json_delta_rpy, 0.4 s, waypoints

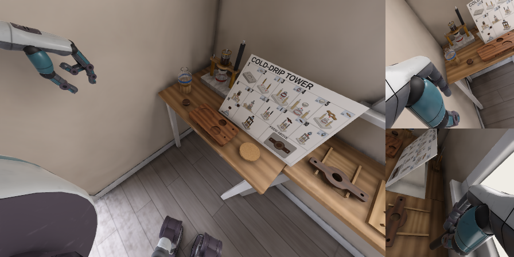R 578 -619 230, 0 0 -100, 79 61 1, 11, tips 21 41 153, 30 69 154, 5 75 154. L 419 479 293, 0 0 -100, -94 35 0, 22, tips 21 -29 154, 22 -87 155, 9 -55 93. Base. Camera 219 25 554, 52 19 -83, 35 -94 0

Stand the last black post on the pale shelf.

{"right": {"position": {"x": 79.6, "y": 126.3, "z": 28.0}, "rotation": {"roll": 0.3, "pitch": 0.3, "yaw": -2.0}, "grip": 0.00, "thumb": {"thumb_x": 1.5, "thumb_y": 15.1, "thumb_z": -4.4}, "index": {"index_x": -0.2, "index_y": -7.5, "index_z": -2.5}, "middle": {"middle_x": 0.6, "middle_y": -5.8, "middle_z": -2.6}}, "left": {"position": {"x": 0.2, "y": 0.0, "z": -0.4}, "rotation": {"roll": -0.1, "pitch": 0.0, "yaw": 0.0}, "thumb": {"thumb_x": 0.7, "thumb_y": -0.2, "thumb_z": 0.0}, "index": {"index_x": 0.7, "index_y": 0.5, "index_z": 0.0}, "middle": {"middle_x": 0.0, "middle_y": -0.1, "middle_z": 0.2}}, "base": {"forward": -0.1, "left": -0.1, "turn_left": 0.0}}
